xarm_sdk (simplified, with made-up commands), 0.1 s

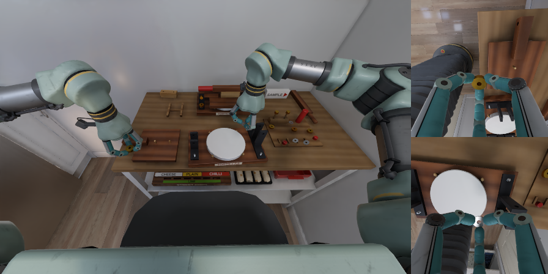R 501 -165 154, 0 0 -100, -36 -93 0, 17, tips 0 -17 133, 14 8 133, -15 8 133. L 384 260 159, 0 0 -100, 88 47 0, 21, tips 0 18 146, 17 -9 146, -16 -9 146. Base. Camera 103 -1 552, 64 -1 -77, -1 -100 0
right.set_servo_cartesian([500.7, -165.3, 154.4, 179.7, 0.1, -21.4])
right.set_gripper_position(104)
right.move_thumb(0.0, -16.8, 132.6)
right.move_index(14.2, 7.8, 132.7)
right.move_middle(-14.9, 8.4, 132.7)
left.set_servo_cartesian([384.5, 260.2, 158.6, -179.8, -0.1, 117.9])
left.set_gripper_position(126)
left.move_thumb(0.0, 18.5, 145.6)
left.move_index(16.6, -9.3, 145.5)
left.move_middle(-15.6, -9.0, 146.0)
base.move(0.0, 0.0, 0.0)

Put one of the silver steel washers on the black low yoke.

right.set_servo_cartesian([483.1, -116.2, 146.2, 180.0, 0.2, 2.1])
right.set_gripper_position(14)
right.move_thumb(0.0, -14.7, 131.1)
right.move_index(10.4, 6.6, 130.7)
right.move_middle(-11.2, 6.5, 130.2)
left.set_servo_cartesian([384.6, 260.1, 158.6, -179.8, -0.1, 117.8])
left.set_gripper_position(37)
left.move_thumb(1.0, 7.5, 140.6)
left.move_index(0.8, -0.9, 137.4)
left.move_middle(-0.6, -1.1, 138.0)
